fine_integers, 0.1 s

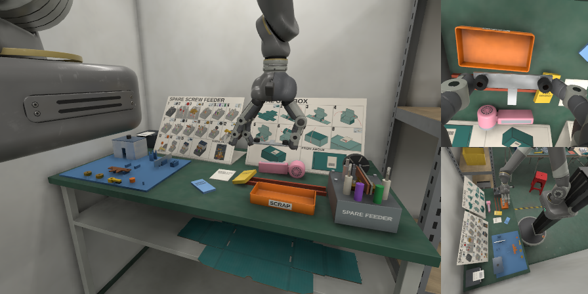R 502 -198 978, 0 1 -100, -6 100 1, 91, tips 0 -60 176, 30 97 175, 0 54 178, -30 103 174. Base. Camera -99 -325 1130, 87 40 -27, 42 -91 -1
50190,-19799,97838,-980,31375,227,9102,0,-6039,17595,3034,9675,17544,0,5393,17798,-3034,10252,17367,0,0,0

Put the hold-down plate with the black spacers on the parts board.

50440,-14521,97811,-1010,31393,308,7585,0,-5094,17601,3034,9420,17635,0,4037,17716,-3034,10751,17031,1,-4,2
